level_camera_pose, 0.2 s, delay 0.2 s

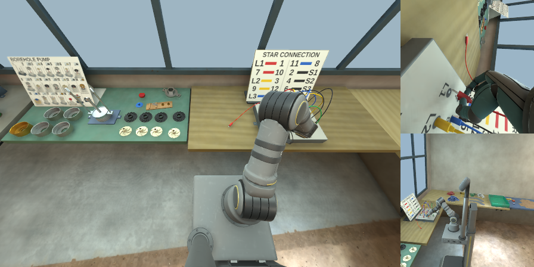R 397 592 469, 35 72 60, -87 0 50, 3, tips 16 25 91, 17 44 92, 6 38 53. Base. Head 0 57. Camera 664, 0 84 54, 100 0 0
R599648367535572560413500550003t500500500i500500500m500500500 B500500500 E500500

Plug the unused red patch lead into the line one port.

R599650369535572560413500550000t501504498i500494496 E499500
